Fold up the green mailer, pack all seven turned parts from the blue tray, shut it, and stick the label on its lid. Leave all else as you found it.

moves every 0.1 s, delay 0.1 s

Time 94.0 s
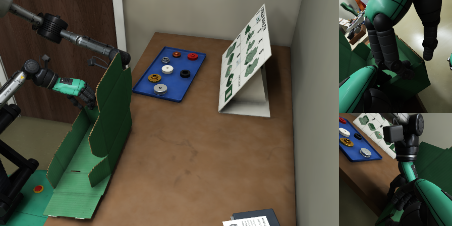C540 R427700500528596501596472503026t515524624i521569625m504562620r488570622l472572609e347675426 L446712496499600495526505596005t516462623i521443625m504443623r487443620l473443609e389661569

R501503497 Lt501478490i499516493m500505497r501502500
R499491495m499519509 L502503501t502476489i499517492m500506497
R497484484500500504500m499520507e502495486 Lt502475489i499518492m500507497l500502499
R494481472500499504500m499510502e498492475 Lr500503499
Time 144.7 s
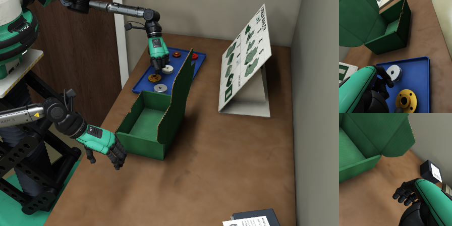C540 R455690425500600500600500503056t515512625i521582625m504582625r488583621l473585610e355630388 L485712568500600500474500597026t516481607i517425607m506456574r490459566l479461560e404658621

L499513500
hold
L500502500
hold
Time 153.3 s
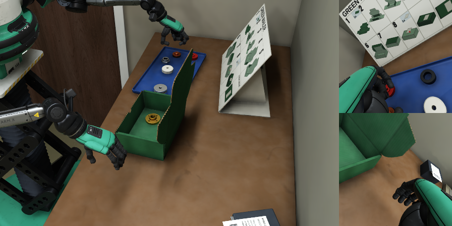C540 R455690425500600500600500503056t515512625i521582625m504582625r488583621l473585610e355629388 L506694601500600499400500491025t516481607i516426607m506456574r490460566l479461559e401655624

L509505552501482500500
L504502527501490500500
hold
L500499499
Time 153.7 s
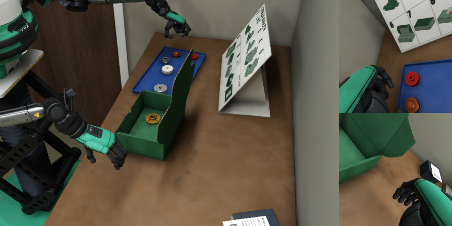C540 R455690426500600500600500503056t515512625i521582625m504582625r488583621l473585610e355629388 L509696615500600500403500474025t516481607i516426607m506456574r490460566l479461559e401655624

hold
L501512501500502500500t500498500
L501532504500506500500t500496499i500504499l500500499
L501544504500507500500t500499500i500502500l500499500
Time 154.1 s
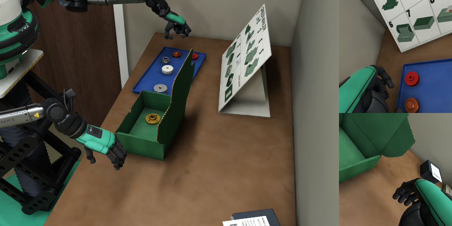C540 R455690425500600500600500503056t515512625i521582625m504582625r488583621l473585610e355629388 L509701616500600500403500477023t516479607i517427607m506456574r490460566l479461559e401656623

L500542503500505500500t500499499i500502499
L500532501t501493498i501507498m500500498r500500498l500500498
L500522500500501499500t500499500i500501500m500500501r501500500l500501500
L500512500t500496500i500504500m500500499r500500499l500500499
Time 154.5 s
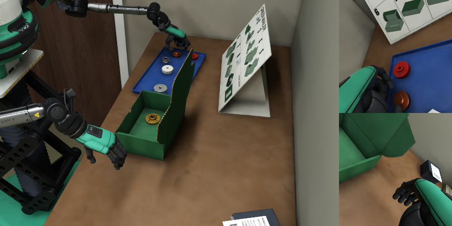C540 R455690425500600500600500503056t515512625i521582625m504582625r488583621l473585610e355629388 L509715617500600500402500482015t517475605i517432606m506456573r490460565l478461558e401660620

L499505500t500503501i499497501m500500501r500500501l500500501
hold
L500500500r500500501
Li500499501
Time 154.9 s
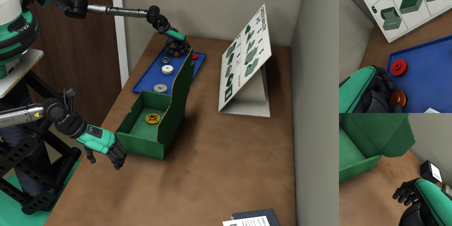C540 R455690425500600500600500503056t515512625i521582625m504582625r488583621l473585610e355629388 L509716617500600500402500482019t517477606i517430607m506456574r490460566l478461559e401660620

hold
L500501500
L500502500
hold
hold
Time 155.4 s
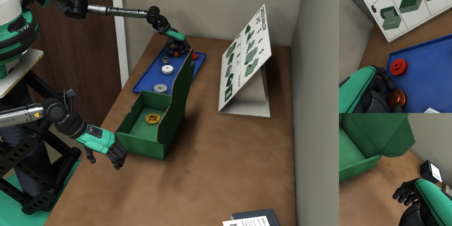C540 R455690425500600500600500503056t515512625i521582625m504582625r488583621l473585610e355629388 L509717617500600500402500482020t517477606i517429608m506456574r490460566l478461559e401660620

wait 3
L500499500
hold
hold
L500501500
L500502500
hold
hold
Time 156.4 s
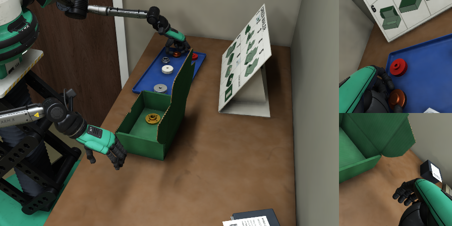C540 R455690425500600500600500503056t515512625i521582625m504582625r488583621l473585610e355629388 L509717617500600500402500482020t517477606i517429608m506456574r490460566l478461559e401661620

hold
Lt500500501
L500502500
hold
Lt500500501
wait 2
Lt501495501i501505500
Lt501495500
L500502501i500502500
Li499499499
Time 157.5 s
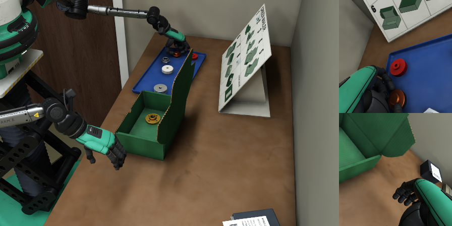C540 R455690425500600500600500503056t515512625i521582625m504582625r488583621l473585610e355629388 L509717617500600500402500482015t517474606i518432608m506456574r490460566l478461559e401661620

Lt500501500i500503499
L499501500t500500499i501505498m500500498r500500498l501500499
Lm500500497r500500497l501499498
Lt500498500i501505499m500500497
Lt500497500i500503500m500500498r500499498l500499498
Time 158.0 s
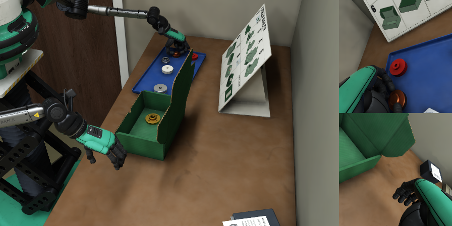C540 R455690425500600500600500503056t515512625i521582625m504582625r488583621l473585610e355629388 L509718617500600500402500482014t517474605i518434607m506456571r490460564l479460558e401661620

Li500503500m500500498r500499498
Lt500497500i500502500
Li500503500l500500499
Lt500497500
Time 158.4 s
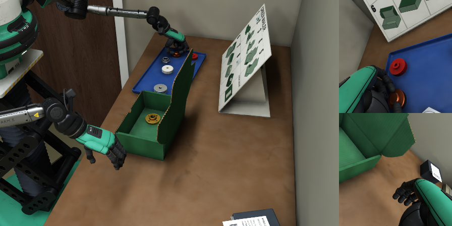C540 R455690425500600500600500503056t515512625i521582625m504582625r488583621l473585610e355629388 L509718617500600500402500482009t517471606i518438606m506456569r490459562l479460556e401661620

Lt500497499i500503499
Lt501496499i501504499m500500499r500500499
Lt501496498i501506498m500500498l501500499
Lt500495498r500499498l500500498
hold
Lt500494498i501508497m500500498r500499498
Ll500499499
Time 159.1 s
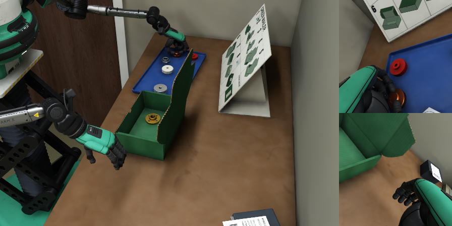C540 R455690425500600500600500503056t515512625i521582625m504582625r488583621l473585610e355629388 L509717616500600500402500482007t518469606i518438607m506456567r490458559l478460554e401661620

L500494501
L500481501t501493497i502509496m500499498r500499498l501499498
L500467495500501500500t500494497i502508496m500499498
L498459484500504500500t500495497i501507496m500499498r499499498
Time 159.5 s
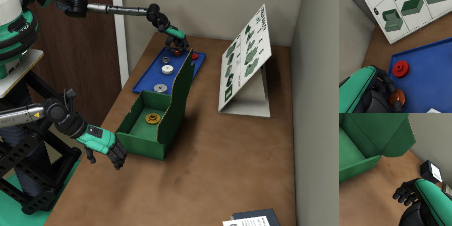C540 R455690426500600500600500503056t515512625i521582625m504582625r488583621l473585610e355629388 L509711616500600500402500483008t518469607i518438608m506455564r490457557l479458552e400659622

L494463468500508499500t500494497i501508496l500500499
L491474451500513498500t500493496i501509495
L489485440500516498500t500492496
L488489437500516498500i502509495
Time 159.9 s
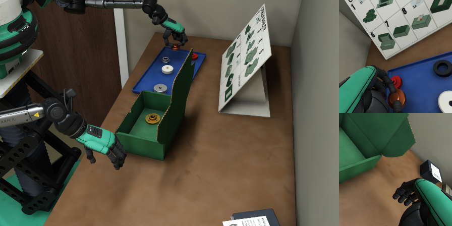C540 R455690425500600500600500503056t515512625i521582625m504582625r488583621l473585610e355629388 L506699599503600500400503499008t518469607i518438608m506455563r489457556l478458551e399657623

L488489436500516497500
L488488436500517497500
L488488437500517497500
L489488437500517497500
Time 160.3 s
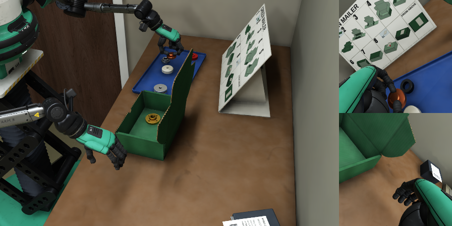C540 R455690425500600500600500503056t515512625i521582625m504582625r488583621l473585610e355629388 L501695573507600500403507522008t518469607i518438608m506455563r489457556l478458551e401660620

L489489437500516498500
L489489437500516498500
L489490436500517497500
L490492437500517497500
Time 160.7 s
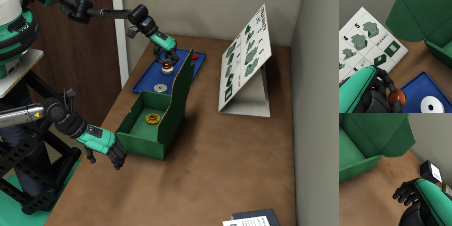C540 R455690425500600500600500503056t515512625i521582625m504582625r488583621l473585610e355629388 L497691547511599499411510544008t518469607i518438608m506455563r489457556l478458551e408664612

L491495436500517497500
L493498436500516497500
L494502438500516497500
L496505442499515498500
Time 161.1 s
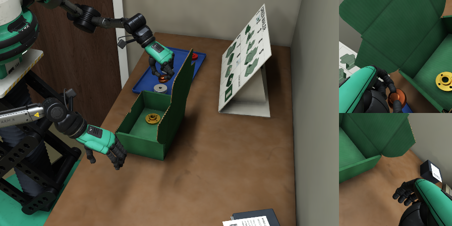C540 R455690425500600500600500503056t515512625i521582625m504582625r488583621l473585610e355629388 L494690520514599497424513563008t518469607i518438608m506455563r489457556l478458551e416668600

L498512450499513498500
L501520461500510498500
L503530475500506498500
L505537486
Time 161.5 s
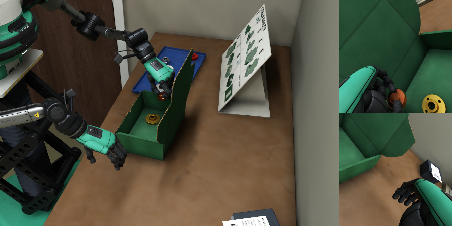C540 R455690425500600500600500503056t515512625i521582625m504582625r488583621l473585610e355629388 L494698503516599495434514574008t518469607i518438608m506455563r489457556l478458551e420671589

L506540495499501500500
L506539498
L505532500
L504524501
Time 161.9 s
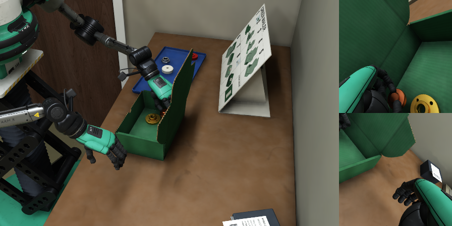C540 R455690425500600500600500503056t515512625i521582625m504582625r488583621l473585610e355629388 L497713501516599495435514575008t518469607i518438608m506455563r489457556l478458551e418673585

L502514501
hold
hold
hold
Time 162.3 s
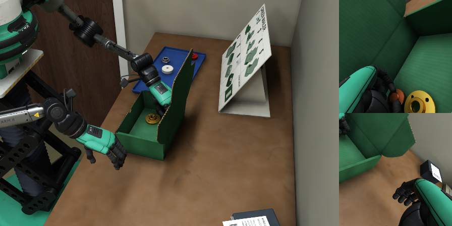C540 R455690425500600500600500503056t515512625i521582625m504582625r488583621l473585610e355629388 L497716501516599494435515575007t517469606i518438608m506455563r489457556l478458551e418673585

L500501501
Lt500497498i501505497
Lt500501500i500501500
Li500499500
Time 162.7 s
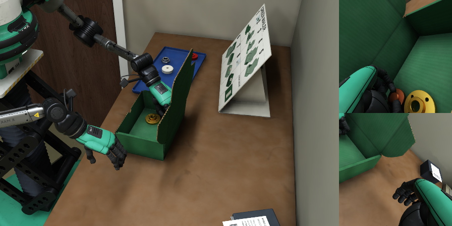C540 R455690425500600500600500503056t515512625i521582625m504582625r488583621l473585610e355629388 L497716501516599494435515575008t517469606i518437608m506455563r489457556l478458551e418673585

Lt500502500i500499500
Lt500503500i500498499
Lt500504500i500497500
Lt499507502i499493500m500501504r500502503l500500502
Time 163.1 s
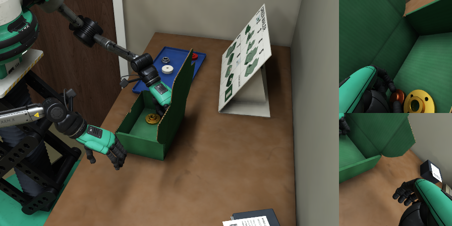C540 R455690425500600500600500503056t515512625i521582625m504582625r488583621l473585610e355629388 L497716501516599494435515575012t517472606i518435608m506455563r489457556l478458551e418673585

Lt500505500m500500506r500501503l500501503
Lt500503500m500500506r500502506l501502506
Li499499500m500500506r500501504
L500499500m500501505r500500504l500500503
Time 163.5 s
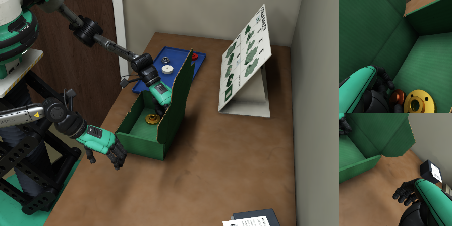C540 R455690425500600500600500503056t515512625i521582625m504582625r488583621l473585610e355629388 L497716501516599494435515575020t517477606i517429608m506455570r490459562l479461556e418673585

L500497500r500500502l500500502
L498488500r500500502
L496475501m500500501r500500502
L494463503l501500501
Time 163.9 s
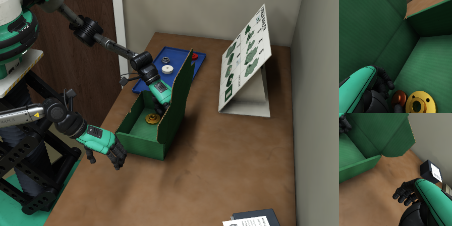C540 R455690425500600500600500503056t515512625i521582625m504582625r488583621l473585610e355629388 L496712501516599494435515575019t517477606i517429608m506456574r490459565l478461558e418673586

L493457505500499500500r500501501
L493457511500497501500
L493463521501495502500
L494472533501493504500
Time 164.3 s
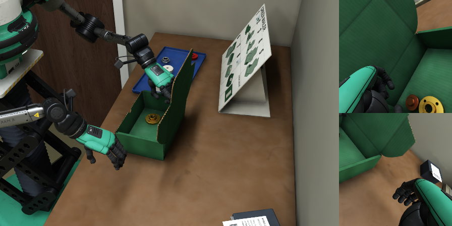C540 R455690425500600500600500503056t515512625i521582625m504582625r488583621l473585610e355629388 L494695506516599495432514572019t517477606i517429608m506456574r490460566l479461559e419670591

L495481546501490506500
L496488556501487507500
L496493563501484508500
L497504565501483508500
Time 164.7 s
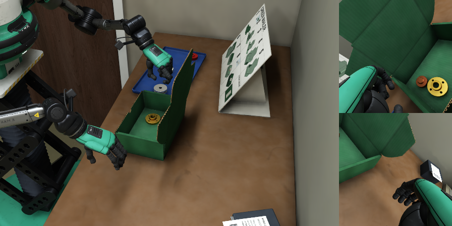C540 R455690425500600500600500503056t515512625i521582625m504582625r488583621l473585610e355629388 L491689527508600498420508559019t517477606i517429608m506456574r490460566l479461559e414667604

L500518562501483508500
L502522546501487506500
L502513523
L501504506501498501500
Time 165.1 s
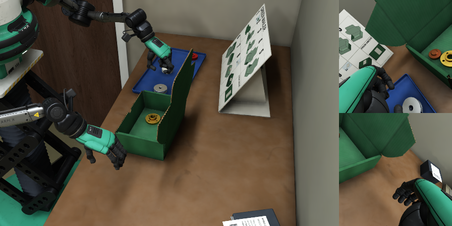C540 R455690426500600500600500503056t515512625i521582625m504582625r488583621l473585610e354629388 L491695546500600499410501544019t517477606i517429608m506456574r490460566l479461559e407665612

hold
hold
Lt500500501i500499502m500500501
Lt500505508i500492510m499499511
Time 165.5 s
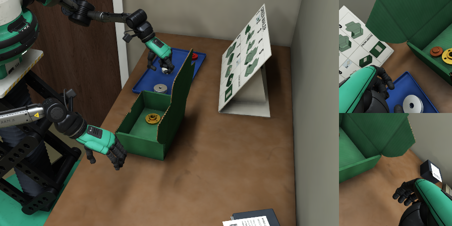C540 R455690425500600500600500503056t515512625i521582625m504582625r488583621l473585610e355629388 L491696546500600500410500544020t517477607i517429609m506456574r490460566l479461559e407665612

Lt502517516i502479516m498487533
Lt500528516i503471513m499457547
Lt500528507i505476504m501443536
Lt497517500i506488499m502458514
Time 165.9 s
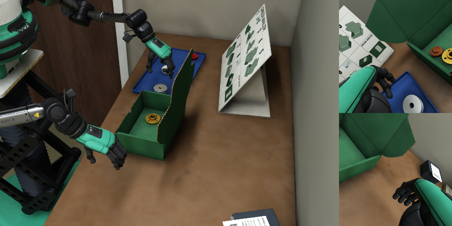C540 R455690425500600500600500503056t515512625i521582625m504582625r488583621l473585610e355629388 L491696546500600500410500544082t518505625i520398625m505418624r490460566l479461559e407665612

Lt497508498m502476501
hold
hold
hold
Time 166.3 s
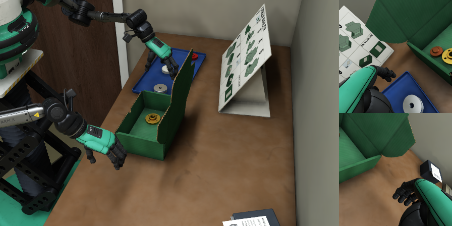C540 R455690425500600500600500503056t515512625i521582625m504582625r488583621l473585610e355629388 L491696546500600500410500544096t515513623i524394624m507394625r490460566l479461559e407665612

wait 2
L500503500500501500500t500496501i500501501m500501500
L500517501500504500500t500489501i500511501m500507500
L500533501500507500500t500485501i500516501m500512500
L500540501500506500500t500491500m500512500
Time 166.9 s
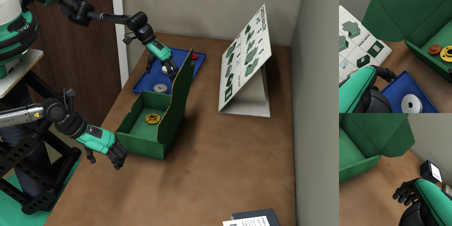C540 R455690425500600500600500503056t515512625i521582625m504582625r488583621l473585610e355629388 L491702546500600500413500548084t515502624i524406625m507401625r490460566l479461559e406665612

L500536501500503500500t500495500i500504500m500505500
L500528501500501500500i500501500
L500519500t500498500m500503500
L500509500
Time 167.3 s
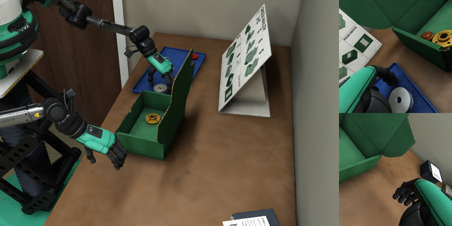C540 R455690425500600500600500503056t515512625i521582625m504582625r488583621l473585610e355629388 L492714546499600500414500551073t515497624i524410625m507407625r490460566l479461559e404668611

hold
Lm500502500
hold
Lt500496500i500504500m500503500
Lt500494500i500506500m500505500
Li500506500m500505500
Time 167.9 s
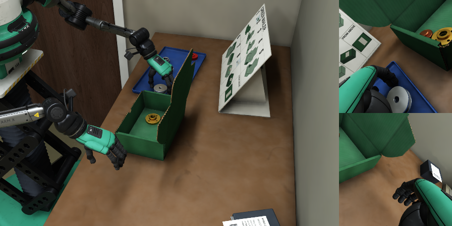C540 R455690425500600500600500503056t515512625i521582625m504582625r488583621l473585610e355629388 L492715546500600500414500551065t515493624i524414625m507411625r490460566l479461559e404668611

Lt500495500i500505500m500505500
Lt500495500i500505500m500505500
Li500505500m500505500
Lt500496500i500505500m500505500
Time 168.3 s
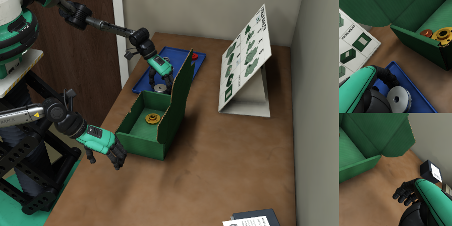C540 R455690425500600500600500503056t515512625i521582625m504582625r488583621l473585610e355629388 L492715546500600500414500551054t515487624i524420625m507417625r490460566l479461559e404668611

Lt500496500i500505500m500505500
Lt500496500i500505500m500504500
Lt500501500i500500501m500504500
Li500499500m500504500
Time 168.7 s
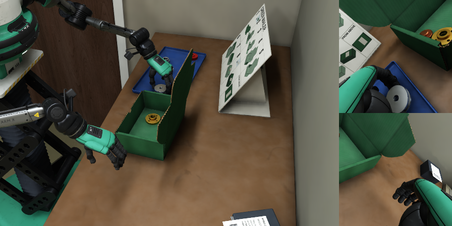C540 R455690425500600500600500503056t515512625i521582625m504582625r488583621l473585610e355629388 L492715546500600500414500551048t515486624i524423626m506423625r490460566l479461559e404668611

L500501500m500504501
Lt500496500i500503499m499500500
Lt500489499i499506499m500502499r500500498l500500499
Lt501482498i499509499m500505499r500500497l500500497
Lt501482497i499509499m500507498
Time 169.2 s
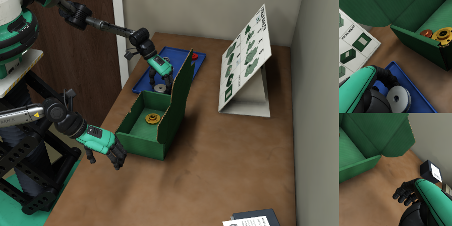C540 R455690425500600500600500503056t515512625i521582625m504582625r488583621l473585610e355629388 L492715546500600500414500551045t515485624i524425625m506424625r490460565l479461558e404668611

Lt501483497i499510499m500508498r500500497l501499498
Lt501483497r500500497l501499498
Ll501499498
L500499500r500499497l500500498
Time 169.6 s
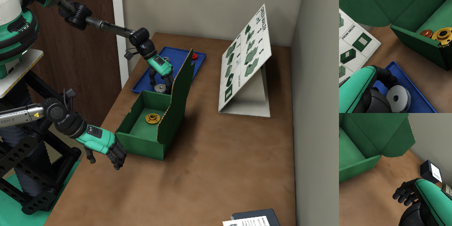C540 R455690425500600500600500503056t515512625i521582625m504582625r488583621l473585610e355629388 L492715546500600500414500551043t515483624i524425625m506425625r490460561l479460555e404668611

L500488500
L500472499i499510498m500509498r500499497l500500498
L500455493500499499500
L499446485499498499500
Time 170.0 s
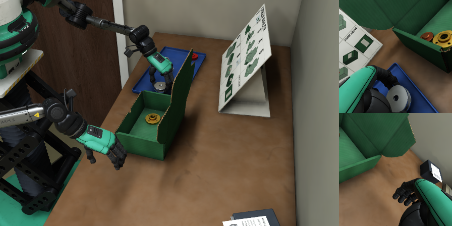C540 R455690425500600500600500503056t515512625i521582625m504582625r488583621l473585610e355629388 L492708546500600500414500551043t515483624i524425625m506425625r490459558l478459553e405666612

L498450472499496498500r500499498l500499499
L497461459499494498500
L496478447499493497500
L496491440498493497500
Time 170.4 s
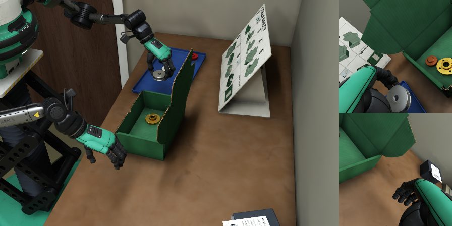C540 R455690425500600500600500503056t515512625i521582625m504582625r488583621l473585610e355629388 L491690533503600499411503545043t515483624i524426625m506425625r490458556l478458551e413668603

L495498436498493496500
L496500436499493496500
L496503439499493496500
L497507445499494497500
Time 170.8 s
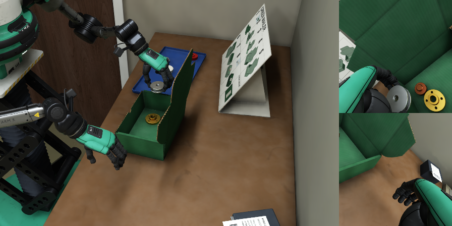C540 R455690425500600500600500503056t515512625i521582625m504582625r488583621l473585610e355629388 L489689508508600497407509535043t515483624i524426625m506425625r490458556l478458551e419673582

L498515456499495497500
L500523468499496498500
L502533482e496504489
L504540492e494504498
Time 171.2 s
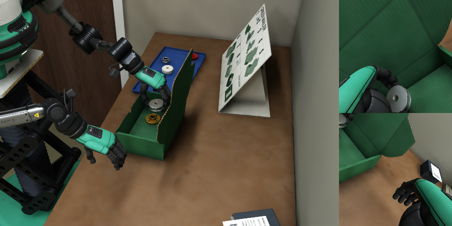C540 R455690425500600500600500503056t515512625i521582625m504582625r488583621l473585610e355630388 L489696490511599497405512529043t515483624i524426625m506425625r490458556l478458551e419675571

L505541498e493504501
L504536499e493504500
L503527500
L501519500
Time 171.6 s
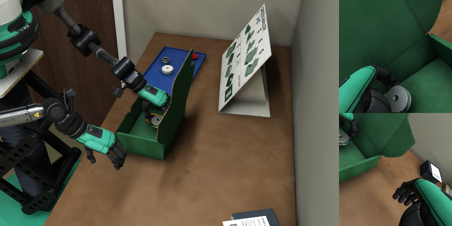C540 R455690425500600500600500503056t515512625i521582625m504582625r488583621l473585610e355629388 L491711489511599497405512529043t515483624i524426625m506425625r490458556l478458551e417676570

L501510501
hold
hold
hold
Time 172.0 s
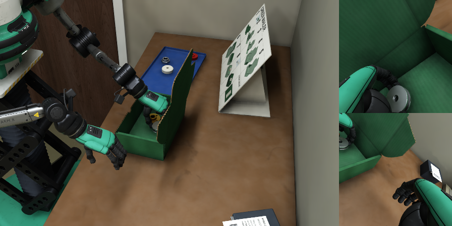C540 R455690425500600500600500503056t515512625i521582625m504582625r488583621l473585610e355629388 L491714489511599496405512529043t515483624i524426625m506425625r490458556l478458551e416677570

L500500500
hold
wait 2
Lt502486498i499508499m500507498r500499500
L500501501t501494499i499503499m500503499
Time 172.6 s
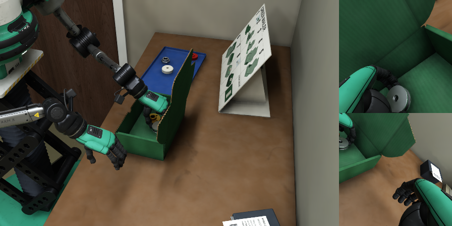C540 R455690425500600500600500503056t515512625i521582625m504582625r488583621l473585610e355629388 L491714488511599496405512529043t515483624i524426625m506425625r490458556l478458551e416677570

L500502502t500501500i500499500m500499500r500501500
Li500499500r500501500
Lt499502500i500499500m500498500
Lt499503500i500499500m500498500
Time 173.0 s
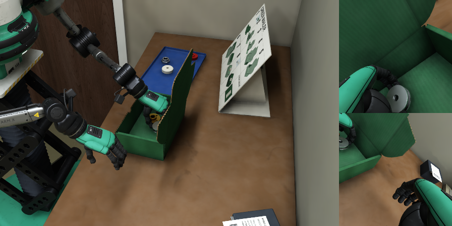C540 R455690425500600500600500503056t515512625i521582625m504582625r488583621l473585610e355629388 L491714489511599496405512529046t516484624i524423625m506423625r490458556l478458551e416677570

Lt499506500i500496500m500495500
Lt499510501i499492500m500492500r500502503l500502504
Lt499511501m500494500r500501506l500501504
Lt499511500i500497500m500498500l501502504
